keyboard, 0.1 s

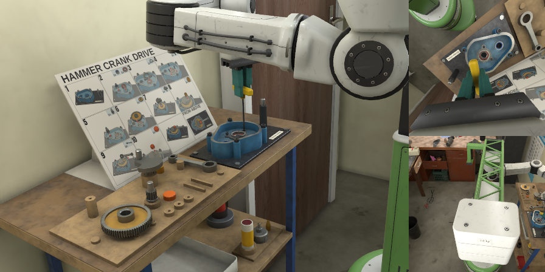R 76 364 1168, 0 100 0, -87 0 -50, 15. Base. Camera 1376, -3 38 92, 100 7 0

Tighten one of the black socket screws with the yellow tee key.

> e12 x15
